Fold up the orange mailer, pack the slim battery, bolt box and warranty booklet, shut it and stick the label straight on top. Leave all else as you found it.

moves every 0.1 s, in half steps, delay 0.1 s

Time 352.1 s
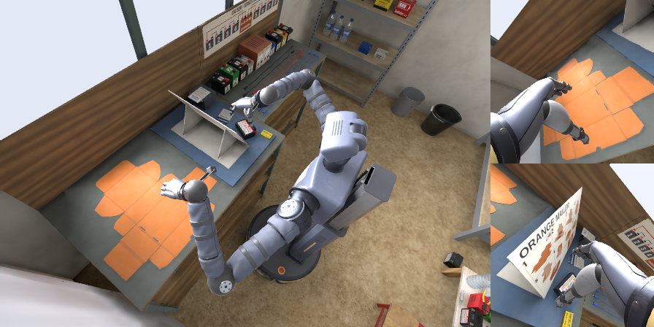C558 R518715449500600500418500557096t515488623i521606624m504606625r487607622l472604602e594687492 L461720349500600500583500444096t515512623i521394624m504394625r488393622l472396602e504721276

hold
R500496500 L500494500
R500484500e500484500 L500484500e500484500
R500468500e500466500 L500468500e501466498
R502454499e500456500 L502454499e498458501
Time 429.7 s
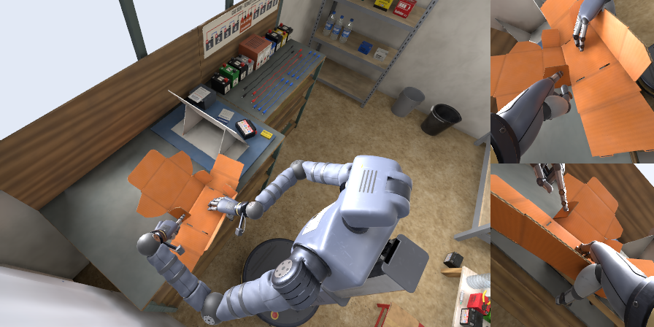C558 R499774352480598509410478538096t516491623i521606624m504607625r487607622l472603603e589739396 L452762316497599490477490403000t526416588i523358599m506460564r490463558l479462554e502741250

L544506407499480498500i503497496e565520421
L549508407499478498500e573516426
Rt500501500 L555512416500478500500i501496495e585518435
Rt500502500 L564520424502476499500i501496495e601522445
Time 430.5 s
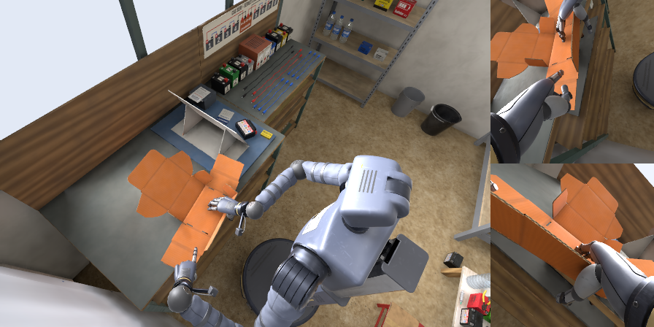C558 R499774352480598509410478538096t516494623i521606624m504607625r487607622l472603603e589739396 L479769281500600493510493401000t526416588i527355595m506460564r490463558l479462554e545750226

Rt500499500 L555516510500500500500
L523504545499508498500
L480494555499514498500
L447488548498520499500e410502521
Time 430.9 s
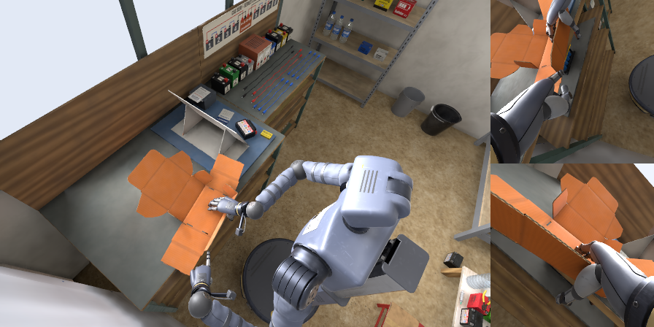C558 R500774352480598509410478538096t516492623i521606624m504607625r487607622l472603603e589739396 L489771284500600493509493401000t526416588i527355595m506460564r490463558l479462554e547751227

L436484545498526499500i500498498e393494526
Rm500488502 L437482551496532499500i498495493e390486529
L445482557494534502500i497495493e393476526
L457484562494532502500i496496493e399462518
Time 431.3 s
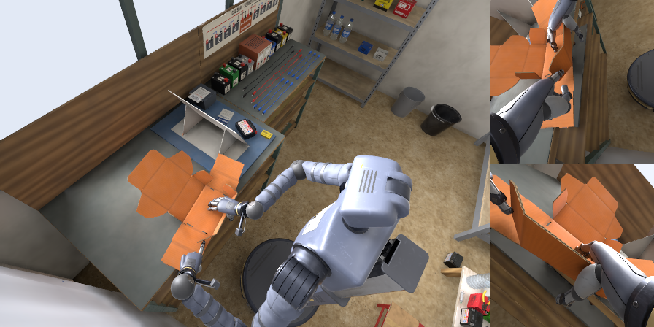C558 R499774352480598509410478538096t516492623i521606624m504606625r487607622l472603603e589739396 L476768295499600490487490401000t526416588i528354594m506460564r490463558l479462554e523747233

L475488565494532502500i496496493e416468528
L488492568496530501500i497498496
L508498564496526501500i500504505e457490539
L526502557496522501500i503510513e468486519
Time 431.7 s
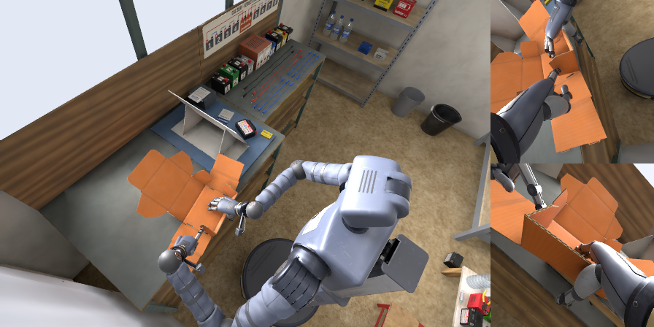C558 R499774352479597509410478538096t516492623i521606624m504606625r487607622l472603603e589739396 L471765309495599486464485408000t526416588i524351589m506460564r490463558l479462554e508742240

Rm500489502 L541504543495518504500i507510512e482490511
L542504525493512504500i509508510
L510502499496500501500i508506506
L473498477504488499500i505501501
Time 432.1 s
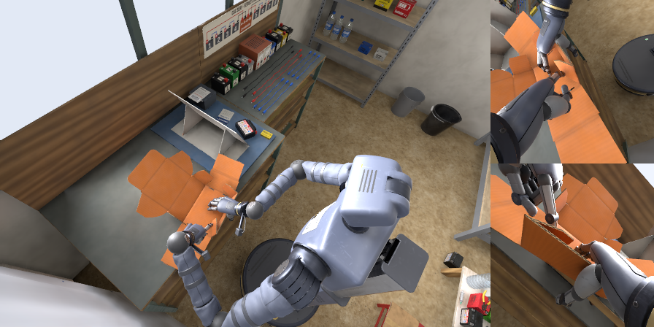C558 R500774352479597509410478538096t516492623i521606624m504606625r487607622l472603603e589739396 L479766316491598482455480413000t526416588i530361602m506460564r490463558l479462554e506741242

L455496465510482497500i499495494
L456498460509480495500i492494494
L471498450505474496500i492494494
Rm501489502 L489498439504468499500i496494494
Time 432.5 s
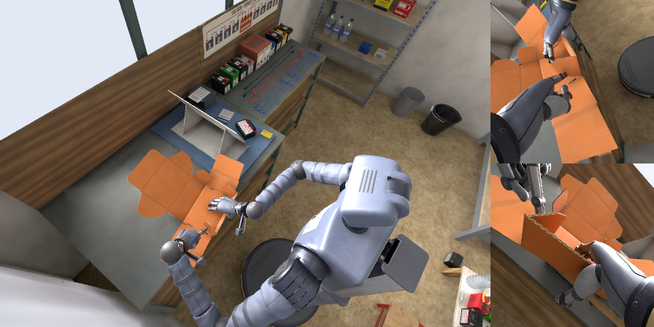C558 R499774352479597509410478538096t516492623i521606624m504606625r487607622l472603603e589739396 L470765308495599487467486406000t526416588i527361603m506460564r490463558l479462554e509739234

L503500435504464501500i501495494e558508448
L512504439506464500500i502495494e569516456
L525510449506464500500i501499499e581518463
L538514458504464501500e591520470
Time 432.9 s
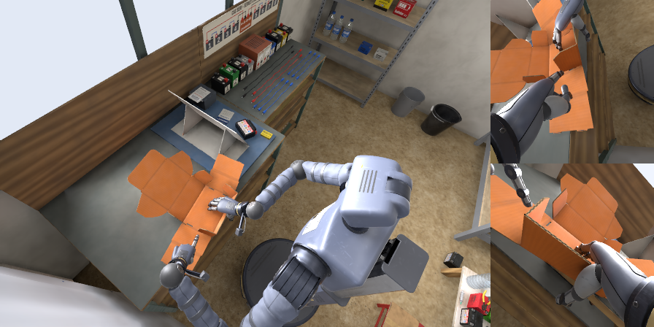C558 R500774352479597509410478538096t516492623i521606624m504606625r487607622l472603603e589739396 L472765294498600491494491401000t526416588i527355596m506460564r490463558l479462554e524742224

L550518463504464501500i500501501
Rm500490502 L555522468506464500500i500500499
L556522470507464502500i501499498
L555520472507464502500i501497496
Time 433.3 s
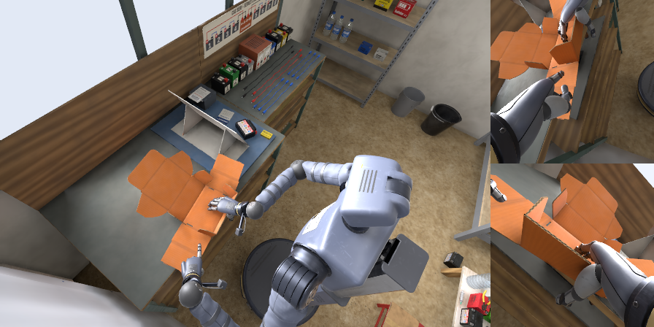C558 R500774352479597509410478538096t516492623i521606624m504606625r487607622l472603603e589739396 L483769287500600496522496402000t526416588i526358599m506460564r490463558l479462554e548746220

L556520476506464500500i501496495
L556522478506464500500
L554522479507464502500i500498497e622476505
L551520482505468503500i500500499e606458491
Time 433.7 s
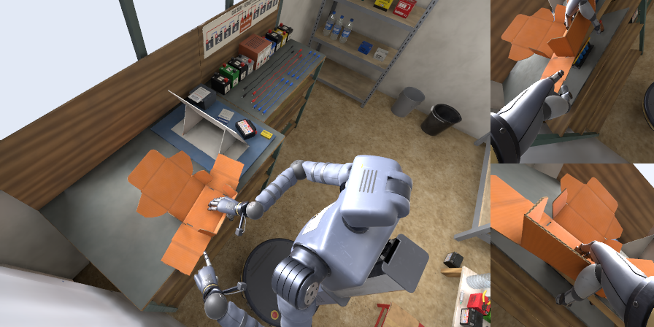C558 R500774352479597509410478538096t516492623i521606624m504606625r487607622l472603603e589739396 L496773281499600501548502412000t526416588i527355595m506460564r490463558l479462554e576744222

L530512489502480501500e562468491
Li500498497e520488498
hold
hold
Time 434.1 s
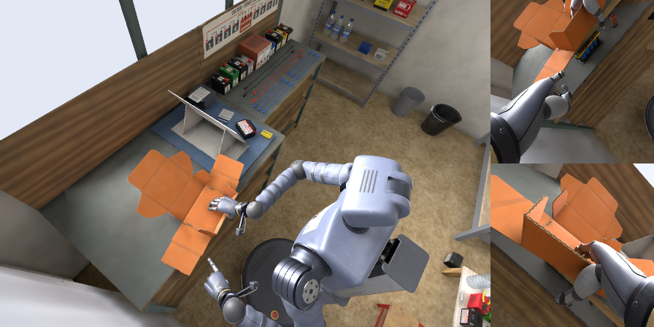C558 R500774352479597509410478538096t516492623i521606624m504606625r487607622l472603603e589739396 L502775279497600503559504419000t526416588i527357598m506460564r490463558l479462554e584740221

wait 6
Rm501490501
hold
hold
hold
Rm500490502
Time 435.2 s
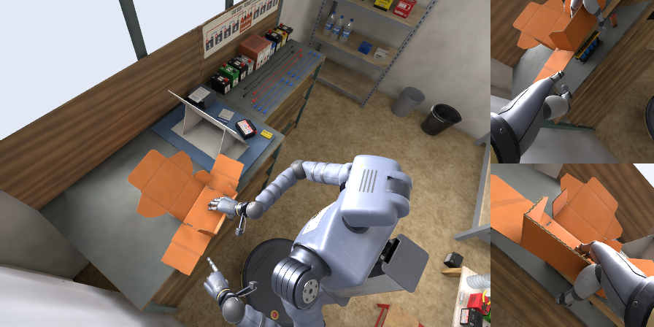C558 R500774352479597509410478538096t516492623i521606624m504606626r487607622l472603603e589739396 L502775279497600503558504419000t526416588i527356597m506460564r490463558l479462554e584740221

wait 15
Rm500489502
hold
hold
hold
hold
hold
hold
hold
hold
hold
hold
Rm501489503
hold
hold
hold
hold
hold
Rm500490501
hold
hold
hold
hold
hold
hold
hold
hold
Rm500490501
L499502502499500498500
L494514514495498495500e474510497
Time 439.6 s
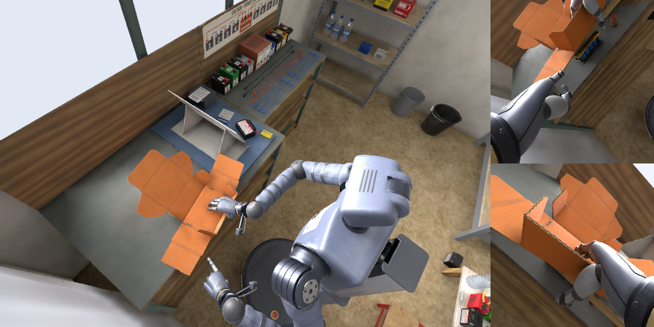C558 R500774352479597509410478538096t516492623i521606624m504606625r487607622l472603603e589739396 L502775279498600502558503419000t526416588i527356597m506460564r490463558l479462554e583740221

L485528529491494490500e451518495
L477522527492494492500e446522501
L472510518
R502516499496504493500 L472502510500504500500
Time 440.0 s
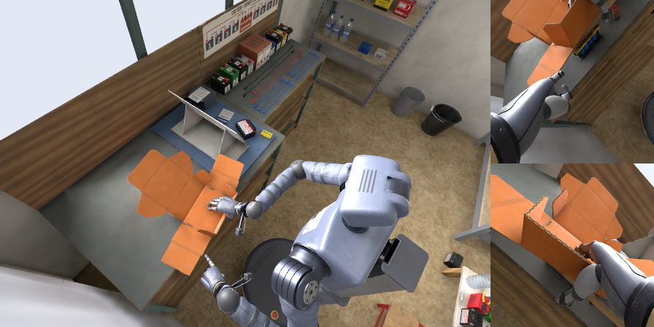C558 R499774352480598509410478538096t516492623i521606624m504606625r487607622l472603603e589739396 L498779284502600497561496421000t526416588i527356596m506460564r490463558l479462554e573744221

Rm500490502 L472500504500508500500
R501516498498504494500 L469500500500510500500i500495494
R501516498498506494500 L466502499500510500500i499495494
R503514497496506495500 L467502501500510500500i497495493
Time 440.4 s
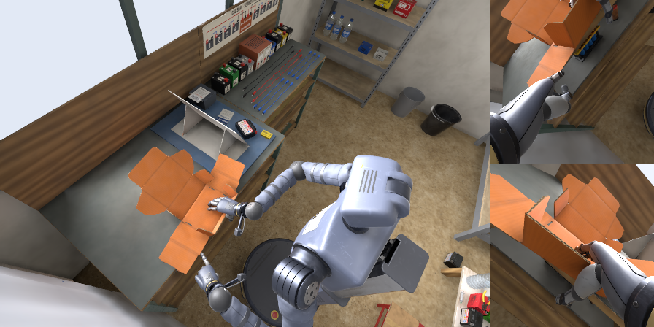C558 R499774352481598510411478541096t516492623i521606624m503609625r487607622l472603603e588739394 L491780284502600497555496417000t526416588i528355595m506460564r490463558l479462554e565745219

R503514497496504495500t499500500m502486503 L469500502500510500500i496495493
R504514499496504495500 L469498502500510500500i496495493
R504514499496504495500m502485503 L471500500500510500500
L490510493504506501500i499496493
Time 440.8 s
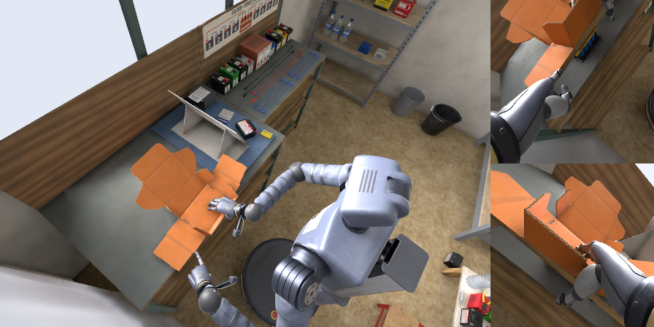C558 R499774351480598510413478544096t515492623i521606624m504610625r487607622l472603603e588740393 L485780284502600497548496412000t526416588i525352591m506460564r490463558l479462554e556744218

Rm501483503 L512520482507502504500i501496494
Rm501483502 L525526476510498506500i503499498
Rt501500500 L523524477510498506500i503502503
Rm500482502 L514516484i501504506
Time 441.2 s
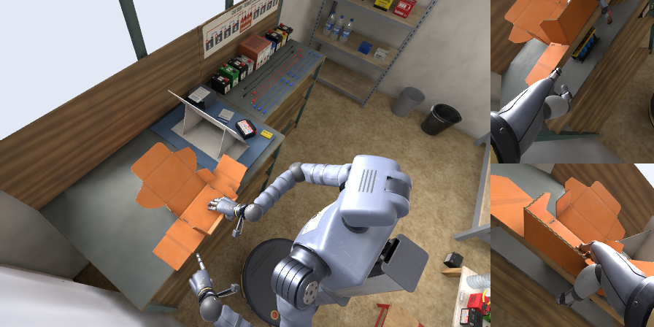C558 R499774351480597510413478544096t515492623i521606624m505609625r487607622l472603603e588740393 L489784280498600504547504412000t526416588i527351590m506460564r490463558l479462554e566742216

hold
Rm500481502 Li500502502
Li500501501
Rm500481502
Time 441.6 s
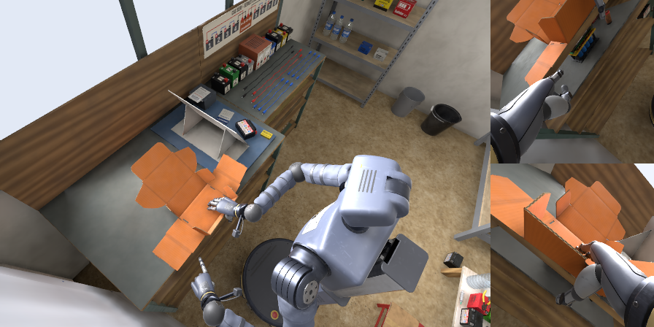C558 R499774351480597510413478544096t516492623i521606624m504608625r487607622l472603603e588740393 L489785279498600504547505412000t526416588i527356597m506460564r490463558l479462554e568742216

Li500498497
Rm500480502 L501500502
L502498501
Rm500479502 L502498501502500499500
hold
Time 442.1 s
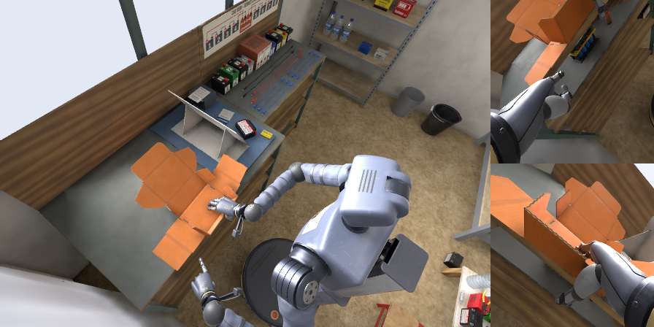C558 R499774351480597510413478544096t516492623i521606624m504608625r487607622l472603603e588740393 L490785279498600504547505412000t526416588i527357598m506460564r490463558l479462554e568741216

L498502501500500500500
L498502501
hold
hold
hold
hold
hold
hold
hold
hold
hold
hold
hold
hold
hold
hold
hold
hold
Rt499500500m501480502
hold
hold
hold
hold
hold
Rt501500500m500481502
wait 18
Rt499500500m500482502
hold
hold
hold
hold
hold
Rt501500500
hold
hold
hold
hold
hold
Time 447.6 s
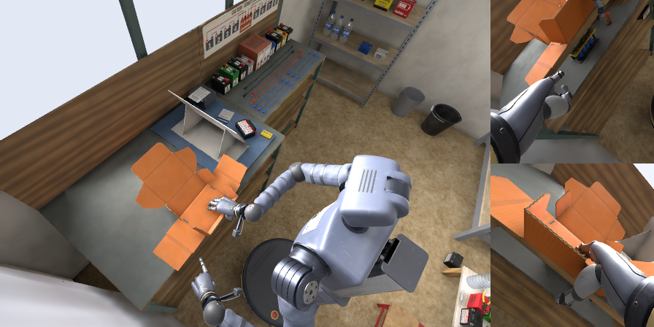C558 R499774351480597510413477544096t516492623i521606624m504606625r487607622l472603603e588740393 L490785279498600505547505412000t526416588i527356596m506460564r490463558l479462554e568742216

hold
hold
hold
hold
Rm501482502
hold
hold
hold
hold
Rt499500500m500482502
hold
hold
hold
hold
hold
Rt500501500
hold
Rt501500500
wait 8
Rm500483502
hold
hold
hold
L486514516501498502500
L474524532503496503500
Rt499498500 L472514535502496501500e480528531
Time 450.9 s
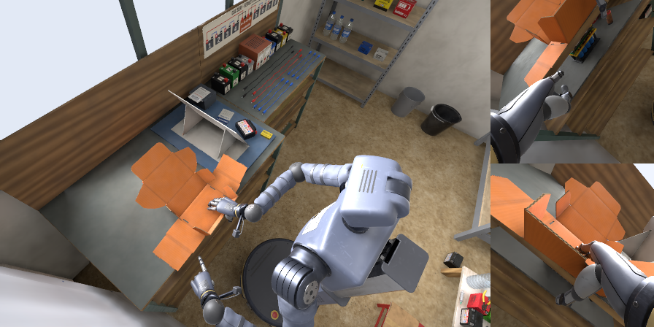C558 R499774351480597510413477544096t516492623i521606624m504607625r487607622l472603603e588740393 L487787283497600506549506413000t526416588i527356596m506460564r490463558l479462554e566744219

Rt499497500 L479500529
L486490523
L488482516
L493474512
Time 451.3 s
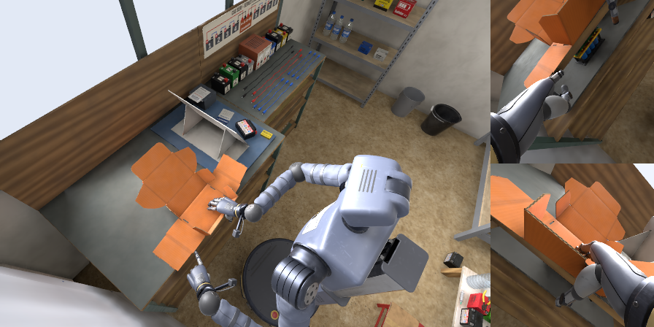C558 R499774351480597510413477544096t515489623i521606624m504606625r487607622l472603603e588740393 L483786288497600506549507413000t526416588i527356596m506460564r490463558l479462554e561747222

Rt500501500 L496468509500502500500
L490460515498508501500i501496495
Rt500502500 L479456522498514499500i501495494
Rt500499500 L466454528498520499500
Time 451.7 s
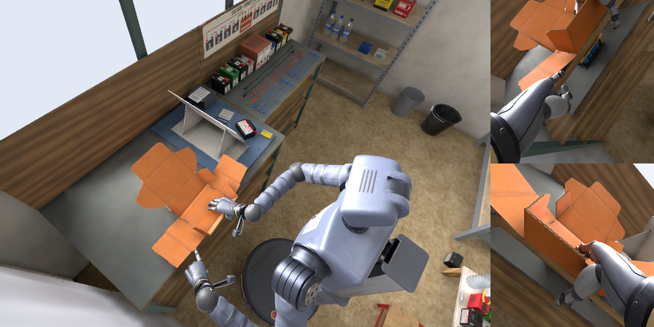C558 R499774351480597510413477544096t515490623i521606624m504606625r487607622l472603603e588740393 L480776291498600504543505410000t526416588i528355596m506460564r490463558l479462554e553747221

L457458533496524499500i499495493
L455462540495530497500i498496493
Rt500499500 L454466544495532497500e391486520
Rm501483502 L457468545495534497500e398484529
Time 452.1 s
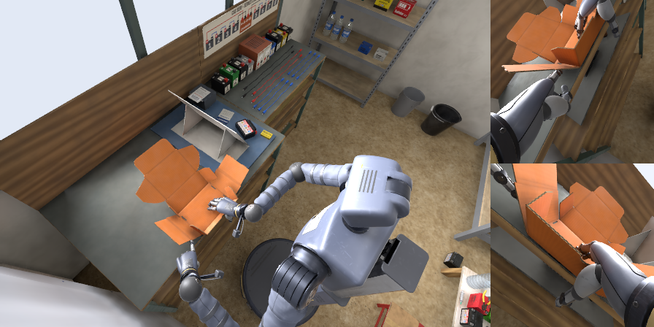C558 R499774351480597510413477544096t515488623i521606624m503605625r487607622l472603603e588740393 L472769298499600501524501403000t526416588i525354592m506460564r490463558l479462554e531744223

R504516499m502485502 L462472548496536499500i501501502
L464478550496536499500i503505507
Rm502488502 L466482551494534500500i505505507
Rm501490502 L473488553492534500500i506505507
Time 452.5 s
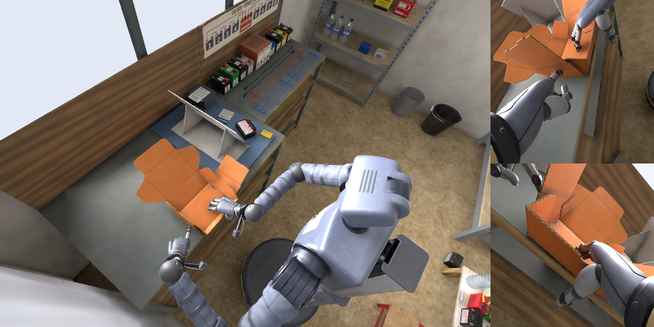C558 R499774351480597510413477544096t515488623i521606624m504602626r487607622l472603603e588740393 L464764308500600497498497400000t526416588i527359599m506460564r490463558l479462554e511739231

Rm501491502 L485494550492530500500i505504505
Rm501492502 L505502517498506501500i503499499
Rm501492502 L526508480502482499500i501492491
Rm501494502 L537508461504470499500i498494494
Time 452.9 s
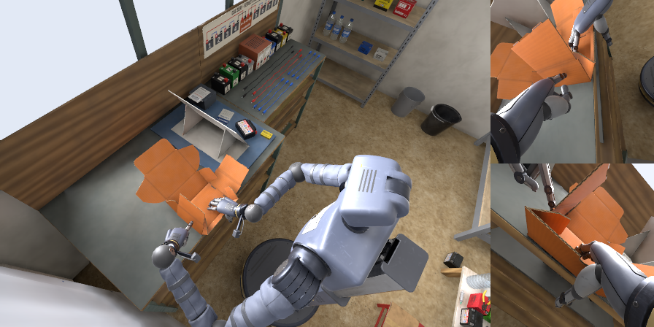C558 R499774351479597510413477544096t515488623i521606624m504602626r487607622l472603603e588740393 L465763312500600494492494400000t526416588i528362603m506460564r490463558l479462554e507738233

Rm501494502 L536506459504468501500i496494494
Rm501495502 L535510461506468500500i495495494
Rm501495502 L535514461506468500500i497495494e581520463
Rm501496502 L537516461504468501500i501495494e589522471
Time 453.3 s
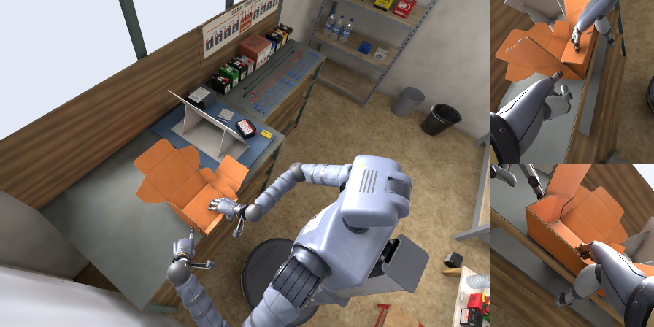C558 R499774351480597510413477544096t515488623i521606624m504603626r487607622l472603603e588740393 L473765303500600499516499401000t526416588i522355595m506460564r490463558l479462554e523741223

L539520460504468501500i507496494
Rm501497501 L541524455504470501500i511496494
Rm501498501 L546526448504474501500i513498495
L550526440502478501500i510501500
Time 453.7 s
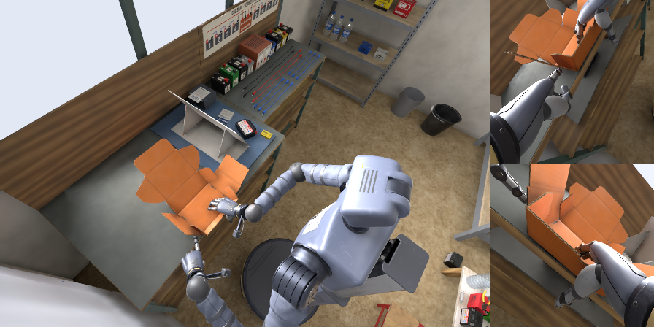C558 R499774351480597510413477544096t515488623i521606624m504603626r487607622l472603603e588740393 L484770291498600504540504409000t526416588i534351588m506460564r490463558l479462554e546744218

Rm501499501 L547526439500482500500i500504506
L528518461498490499500i493505508
Rm501499501 L507508488i491504507
Rm501499502 L496502501i494502503
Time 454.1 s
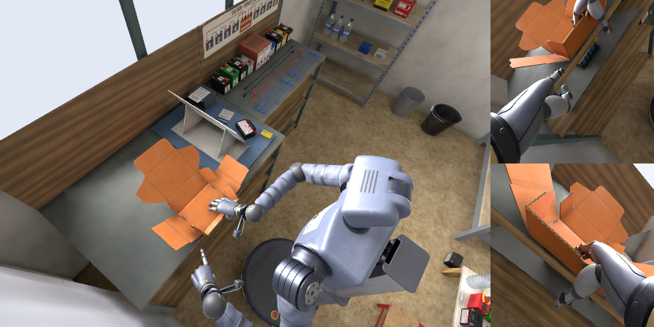C558 R499774351480597510413478544096t515488623i521606624m504604625r487607622l472603603e588740393 L490773284498600503546503411000t526416588i529356596m506460564r490463558l479462554e561741215

Li497501501
Rm501500502 L496502501500500500500i499499499
Rm501501501 Li500497496
hold
